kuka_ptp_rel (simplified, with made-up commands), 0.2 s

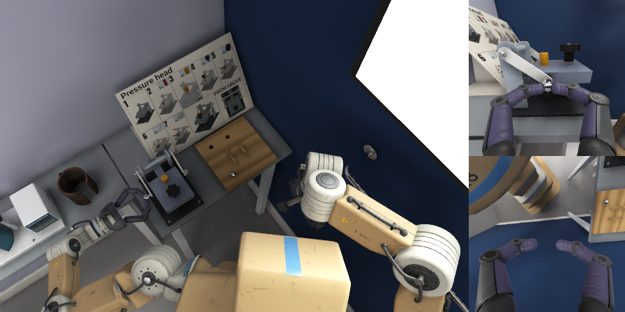R joints 154 -10 -107 82 -66 66 143, 281 1 1130, -4 0 -100, 71 71 -3, 28, tips 0 -23 130, 0 22 131. L joints 124 140 -135 97 -39 59 118, 245 460 902, 81 -59 -1, -59 -81 0, 11, tips 0 15 130, 0 -12 130. Torso joints 447. Base. Camera -39 74 2080, 39 13 -91, 31 -95 0

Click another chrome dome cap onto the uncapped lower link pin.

R: GRIP(28.0)
L: PTP_REL {A1 0.70, A2 -0.07, A3 -0.38, A4 0.43, A5 0.07, A6 -0.63, A7 0.22}
L: GRIP(0.0)
